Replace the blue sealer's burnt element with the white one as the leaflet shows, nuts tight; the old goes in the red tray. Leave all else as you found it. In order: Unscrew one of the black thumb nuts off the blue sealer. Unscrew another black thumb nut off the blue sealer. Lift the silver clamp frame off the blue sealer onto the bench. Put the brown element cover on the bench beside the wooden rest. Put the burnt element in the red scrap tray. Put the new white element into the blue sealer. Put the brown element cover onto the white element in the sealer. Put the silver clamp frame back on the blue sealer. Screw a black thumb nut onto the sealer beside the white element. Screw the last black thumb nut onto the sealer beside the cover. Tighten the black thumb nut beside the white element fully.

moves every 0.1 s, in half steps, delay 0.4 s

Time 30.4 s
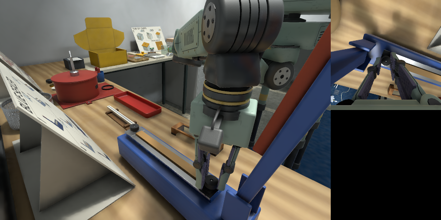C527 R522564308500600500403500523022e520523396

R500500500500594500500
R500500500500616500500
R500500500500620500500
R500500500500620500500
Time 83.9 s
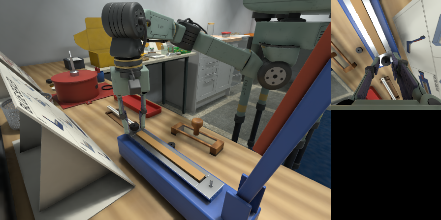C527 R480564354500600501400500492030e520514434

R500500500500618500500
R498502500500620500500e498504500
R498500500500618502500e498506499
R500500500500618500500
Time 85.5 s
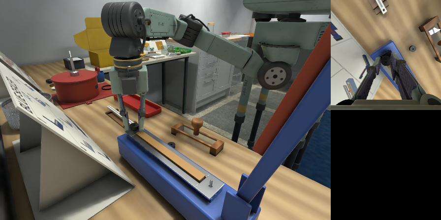C527 R480564355500600500598500520023e521513434

R500500498500378500500
R500498498500380500500
R500498498500378500500
R500498498500378500500
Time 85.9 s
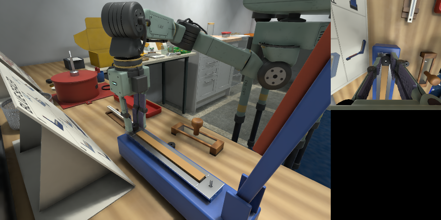C527 R480564355500600500551500586022e519518434

R500498498500378500500
R500498498500378500500e498508500
R500498498500378498500e502494501
R500498500500378498500
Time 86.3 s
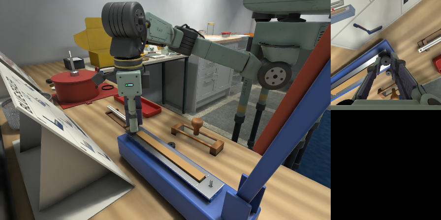C527 R480564355500600501465499594022e517522434

R500498500500378500500
R500496500500382500500e500502500
R500496500500380498500e504488501
R500496500500380498500
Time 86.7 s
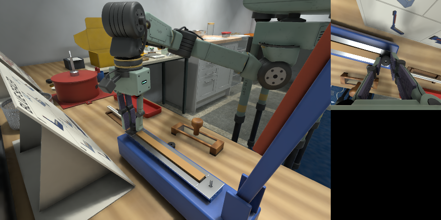C527 R480564355500600501405500532022e517523434

R500496500500380500500
R500496500500378500500e498506499
R500496500500382500500e502492500
R500496500500380500500
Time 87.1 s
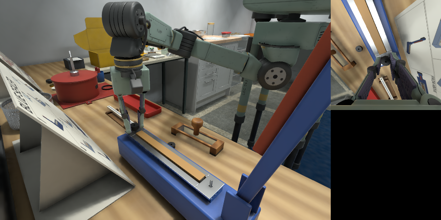C527 R480564355500600500415500447022e517523434

R500496500502380500500
R500500500502380500500
R500500500500390500500
R500500500500430500500
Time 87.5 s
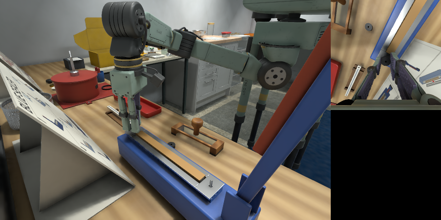C527 R480563355500600500488500401022e517524434

R500500500500472500500
hold
hold
R500486500
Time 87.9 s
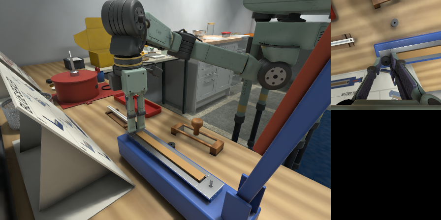C527 R480563355500600500565500424022e516526434

R501470504500504500500
R507464521500510500500
R513470544500520500500e515472542
R523494575500538500500e527466580
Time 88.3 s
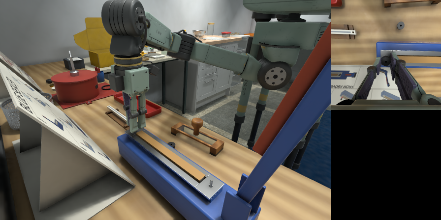C527 R480563355500600500568500427022e516526433

R533522597500554500500e536478606
R534554601500562498500e537502610
R529574590499564496500
R522586562500558498500
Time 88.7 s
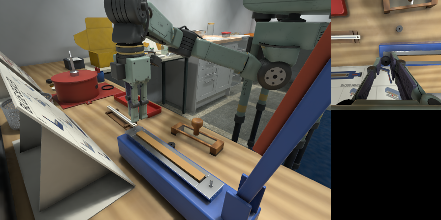C527 R482556361499600500560500420022e520520443

R514588538501546498500
R507574519501532498500
R502554508500520500500
R500538502
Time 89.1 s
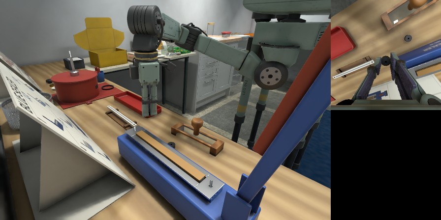C527 R489569381499600500518500402022e527523463

R500526502500502500514
hold
R500504500
hold
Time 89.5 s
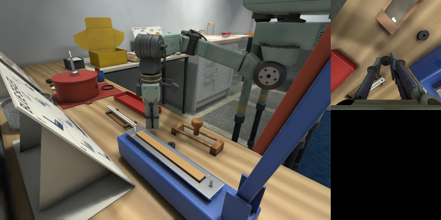C527 R490583384500600500497500400022e527528467

hold
hold
R500478500500502500523
R500452498500504500500
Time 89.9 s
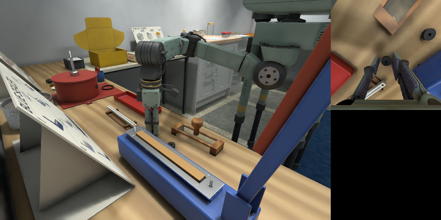C527 R490586385500600500497500400037e527529467

R503420487500514500500
R507400469500528500500
R513398439500538500500
R519412413500546500500
R523440389500550500500
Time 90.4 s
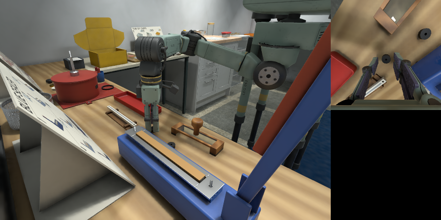C527 R490579384500600500494500400046e528524465

R526464376500552500500e477472392
R526484369500552500500e473496385
R525498372500548500500
R524512386498538500500
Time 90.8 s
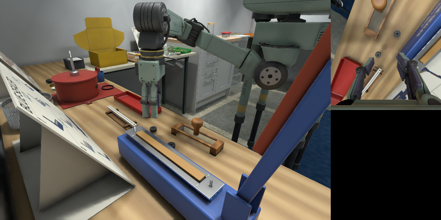C527 R493559370500600500465500406060e525512450

R519522406499528502500
R511532439499518502500
R505532472498508500500
R500520494498504500500
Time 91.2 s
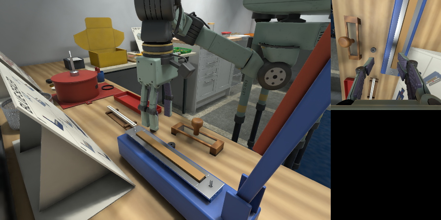C527 R498556343501600501434501425060e521510426

R500508498
hold
hold
hold
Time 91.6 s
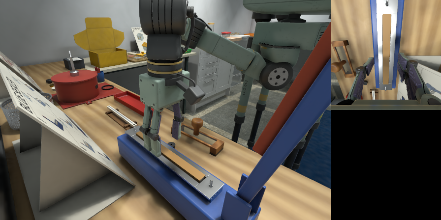C527 R501562332500600500426501433060e520512419

hold
R500510500
R500518500
R500524502
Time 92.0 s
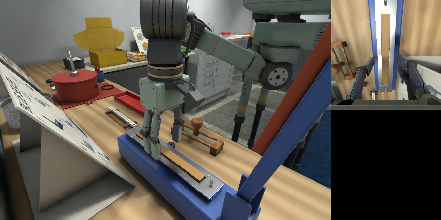C527 R501562331500600500426500433060e520512419

R500522500
R500512500
hold
hold
R500500500500500500485
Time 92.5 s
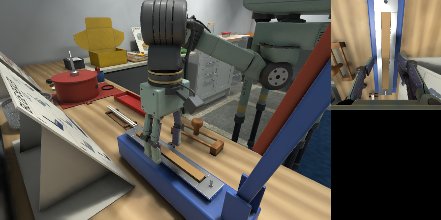C527 R501566332500600500426500433060e519514419

hold
hold
hold
hold
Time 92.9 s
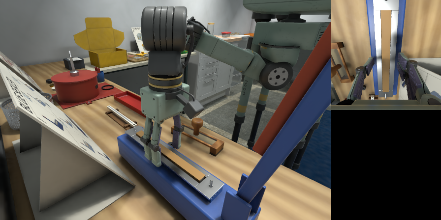C527 R501567331500600500426500433060e519514419

hold
hold
hold
R500486500
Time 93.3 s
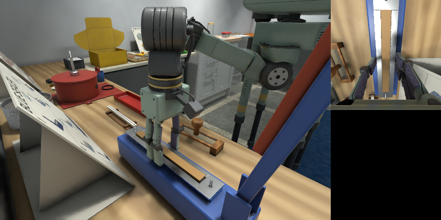C527 R501567331500600500426500433047e519514419

R500468500
R500450500500498500500
R500436500
R502412500500496500500
R506388500500494500500
R510378499500492500500
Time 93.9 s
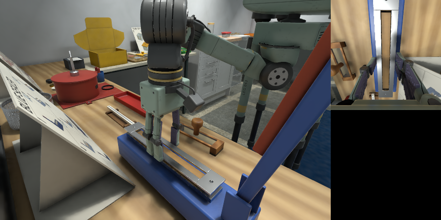C527 R501561331500600500426500433047e520512419

R516388500500490500500
R527418499500492500500
R535454501502494500500
R548506500502494500500e492512508
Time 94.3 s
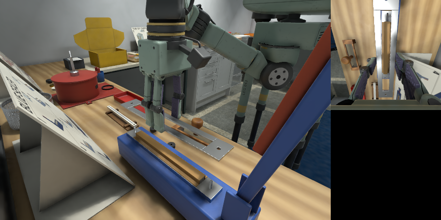C527 R502539332500600500429500430047e525504415

R560550501500492500500e476532521
R571582502500492500500
R581592502500490500500
R587598500500490500500
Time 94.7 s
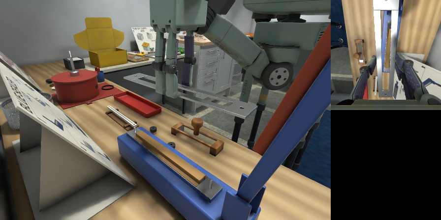C527 R509529331500600500433500426047e527500414

R583600501500492498500
R575606503
R563610503501498498500
R546612501
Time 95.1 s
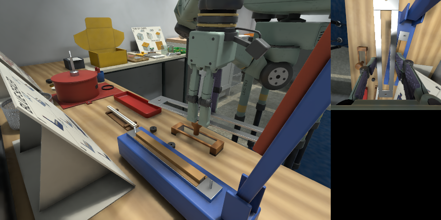C527 R526548331499600500438499421047e523507419

R527600499
R513580501
R504558501
R502538501
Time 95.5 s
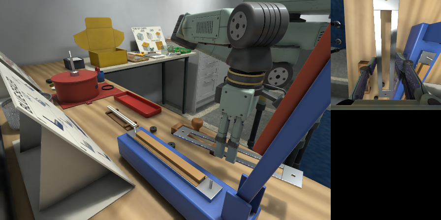C527 R539571332499600501440500420047e519515419

R500526500498500500512
R500512500
hold
R500500500
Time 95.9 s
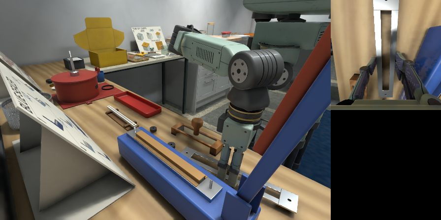C527 R541585332500600501440501420047e517521418

hold
hold
hold
R500482500500500500471
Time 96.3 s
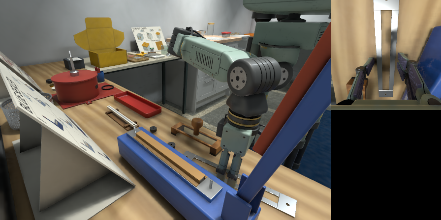C527 R541587332500600500440500420059e517522419

R498460500
R494432500500504500500
R485412500500506500500
R467402500502510500500
R444404500502512500500
R421422498500512500500
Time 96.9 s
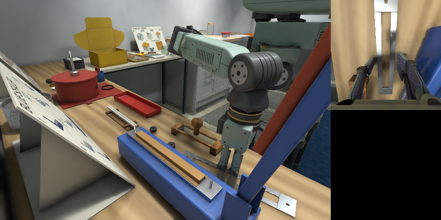C527 R541581332500600500440500420049e518518419

R402444498500512500500
R388468498500512500500
R386486498500512500500
R399504499500510502500
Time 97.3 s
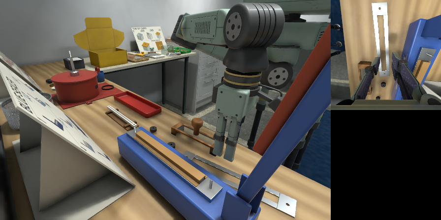C527 R532561332500600500434500425030e521511421

R423520499500506502500
R452528498500504502500
R477530498
R493518498
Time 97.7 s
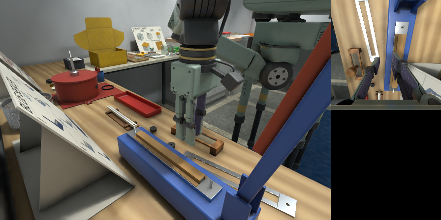C527 R509555332501600500428500431030e520512419

hold
hold
hold
hold
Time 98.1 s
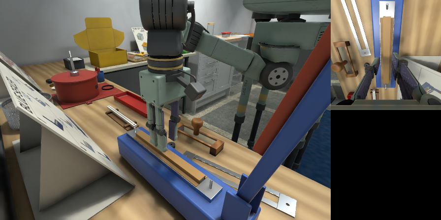C527 R501560331501600500426501433030e519515418

R500508500
R500516502
R500522502
R500522500
R500520500
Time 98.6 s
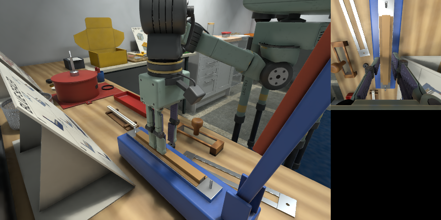C527 R501560331500600500426500433030e519516418

R500516500
R500510500
hold
hold
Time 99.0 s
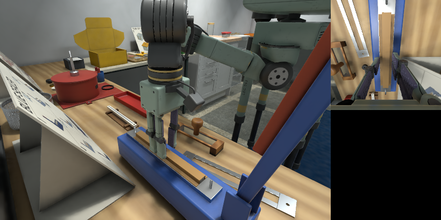C527 R501565331500600500426500433030e518518419

R500498500500502500484
hold
R500500500500500500500
hold
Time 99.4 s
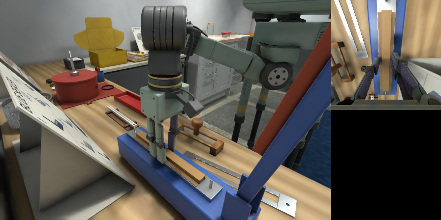C527 R501567331500600500426500433030e518518419

hold
hold
hold
hold
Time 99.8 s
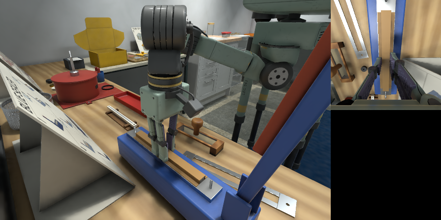C527 R501566331500600500426500433019e518518419

R500484500
R495466503
R477450522497500503500
R456446544494500508500
R433448567488500518500
R416456582484500527500
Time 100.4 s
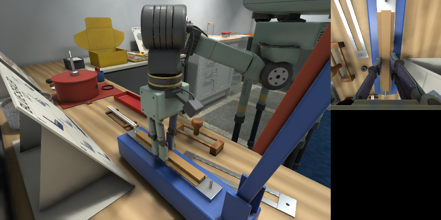C527 R500564332500600500426500433019e518517419

R407462590487500528500
R407468590491500523500
R408480592498500515500
R408494592504502507500
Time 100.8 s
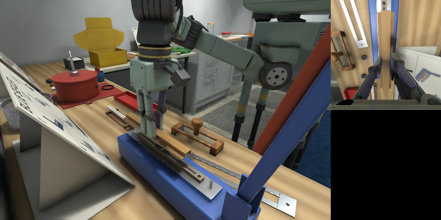C527 R489553342490599493426489433019e521513434

R409522589506502500500
R420550582507500496500
R435582568511500485500
R455604549514500474500
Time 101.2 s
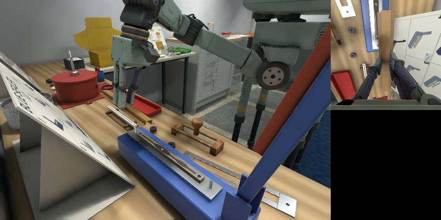C527 R470548363476597489429475434019e524513448

R473616530513500470500
R486612516510500475500
R496586507505500486500
R499560502501500496500
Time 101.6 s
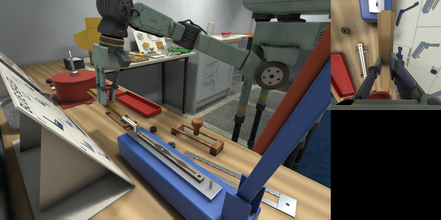C527 R454560379484599495427485433019e521522448

R500540500
R501526498500500500512
R502514500
R500504500
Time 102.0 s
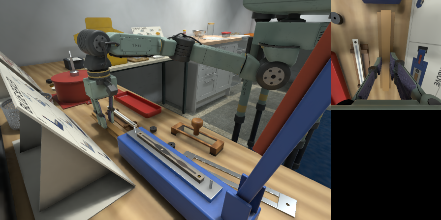C527 R451581383500600500426500433019e517531444

hold
hold
hold
R500478500500500500495
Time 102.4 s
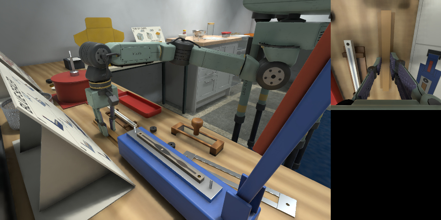C527 R451586383500600500426500433028e517533444

R503454497
R518424481497500511500
R534408462493500522500
R553406443489500530500
R568424427485500531500
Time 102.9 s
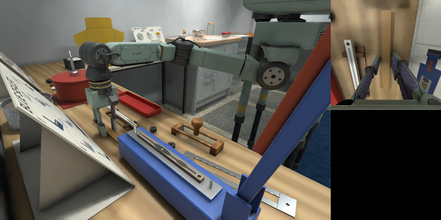C527 R451583383500600500426500433029e517531444

R579442416487500520500
R588452409489500507500
R593464404493500496500
R592474406498500490500
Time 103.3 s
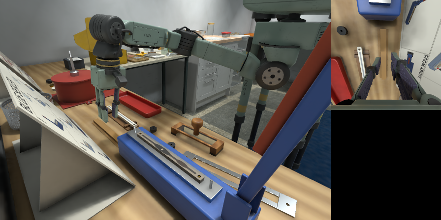C527 R460565373483598494428483433026e522520450

R597482405507498478500
R596490407516500467500
R581512421517500471500
R567528433515500480500
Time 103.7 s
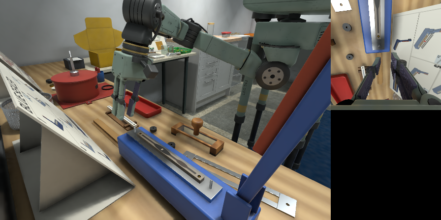C527 R478555353478597488428475435026e522514442

R538536463508500490500
R517534485
R503522497
hold
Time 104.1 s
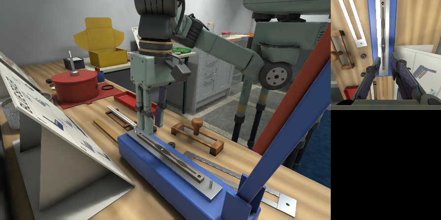C527 R497555335497600498426496433026e520513420

hold
hold
hold
R500502500
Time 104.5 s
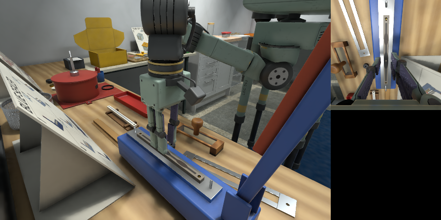C527 R501561331500600500426500433026e519515418

hold
R498502500
hold
hold
hold
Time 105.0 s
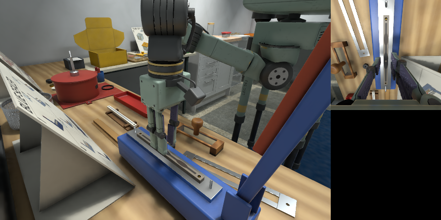C527 R501561331500600500426500433026e519516419

R500508500
R500516500
R500520500
R500518500
R500518500
